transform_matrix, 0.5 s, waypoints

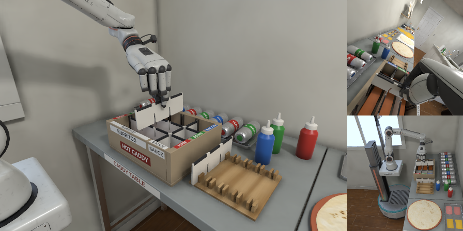R 529 -69 1068, 6 -9 -99, -11 -99 8, 0, tips 21 56 177, 23 77 179, 9 63 93, -14 59 83, -30 58 75. Base. Camera 96 -541 1263, 67 64 -36, 69 -73 -1
matrix: 0.992 -0.108 0.063 0.529 -0.102 -0.991 -0.088 -0.069 0.072 0.081 -0.994 1.068; gripper: 0.000; thumb: 0.021 0.056 0.177; index: 0.023 0.077 0.179; middle: 0.009 0.063 0.093; ring: -0.014 0.059 0.083; little: -0.030 0.058 0.075
base: 0.000 0.000 0.000

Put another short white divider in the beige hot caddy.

matrix: 0.993 -0.108 0.055 0.527 -0.103 -0.991 -0.089 -0.069 0.064 0.083 -0.994 1.042; thumb: 0.022 0.062 0.176; index: 0.024 0.070 0.177
